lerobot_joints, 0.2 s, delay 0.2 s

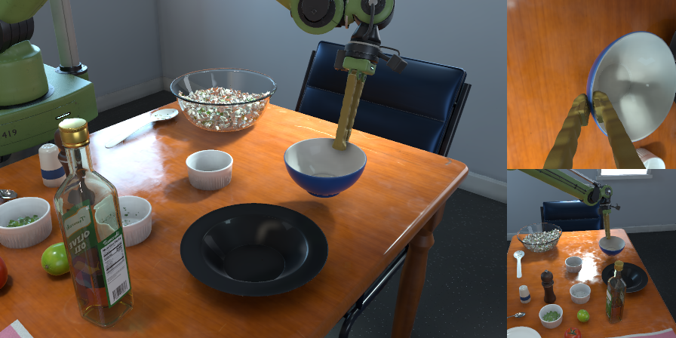R joints -24 48 121 -23 95 14, 853 247 101, 6 -39 -92, 14 -91 40, 2. Torso joints 174. Camera 1268 -532 523, -55 68 -49, 77 63 0
{"j1.pos": -23.7, "j2.pos": 47.6, "j3.pos": 121.4, "j4.pos": -23.0, "j5.pos": 95.0, "j6.pos": 14.1, "grip.pos": 2, "t1.pos": 174.3}

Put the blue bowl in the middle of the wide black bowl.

{"j1.pos": -23.7, "j2.pos": 46.6, "j3.pos": 120.1, "j4.pos": -24.1, "j5.pos": 95.3, "j6.pos": 13.9, "grip.pos": 0, "t1.pos": 174.4}
